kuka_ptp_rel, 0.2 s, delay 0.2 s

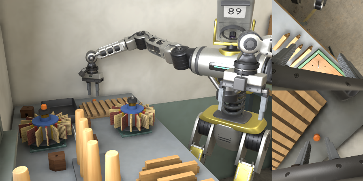R joints 62 112 -87 71 -72 72 -62, 157 -708 53, 0 0 -100, 32 -95 0, 37. L joints 119 46 -94 113 -65 98 -112, 369 164 247, 0 0 -100, 0 100 0, 110. Torso joints 370. Base. Camera 1191 407 585, -74 -58 -32, -62 79 0

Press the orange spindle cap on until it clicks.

R: PTP_REL {A1 -0.11, A2 -1.12, A3 -2.55, A4 -0.52, A5 0.90, A6 -2.54, A7 -0.94}
L: PTP_REL {A1 0.00, A2 0.06, A3 0.00, A4 0.04, A5 0.00, A6 -0.01, A7 -0.01}
